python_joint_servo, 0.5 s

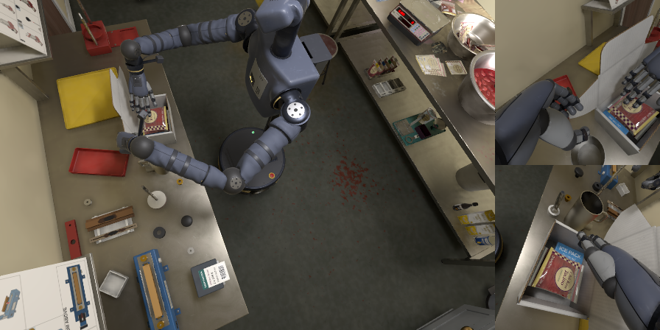R joints 57 32 -39 89 72 -97 -31, 559 -178 1055, -8 -21 -97, 31 92 -22, 30, tips 55 104 74, 27 144 97, 4 154 102, -18 145 98, -40 123 85. L joints 77 28 -58 74 86 -72 21, 639 62 1149, -26 -38 -89, -88 47 6, 28, tips 15 -25 124, 21 -68 125, 4 -69 125, -12 -69 121, -28 -71 109. Torso joints 777. Base. Camera 493 570 2062, -22 -27 -94, -92 36 11
right.servo_j([1.001, 0.561, -0.688, 1.546, 1.262, -1.696, -0.537])
right.gripper.move(0.030)
right.move_thumb(0.055, 0.104, 0.074)
right.move_index(0.027, 0.144, 0.097)
right.move_middle(0.004, 0.154, 0.102)
right.move_ring(-0.018, 0.145, 0.098)
right.move_little(-0.040, 0.123, 0.085)
left.servo_j([1.337, 0.489, -1.008, 1.288, 1.497, -1.252, 0.372])
left.gripper.move(0.028)
left.move_thumb(0.015, -0.025, 0.124)
left.move_index(0.021, -0.068, 0.125)
left.move_middle(0.004, -0.069, 0.125)
left.move_ring(-0.012, -0.069, 0.121)
left.move_little(-0.028, -0.071, 0.109)
torso.move(0.777)
base.move(0.000, 0.000, 0.000)

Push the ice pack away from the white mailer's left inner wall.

right.servo_j([1.065, 0.442, -0.837, 1.388, 1.159, -1.702, -0.733])
right.move_thumb(0.056, 0.103, 0.074)
right.move_ring(-0.018, 0.145, 0.097)
left.servo_j([1.219, 0.520, -0.922, 1.278, 1.478, -1.034, 0.548])
left.move_little(-0.027, -0.071, 0.109)
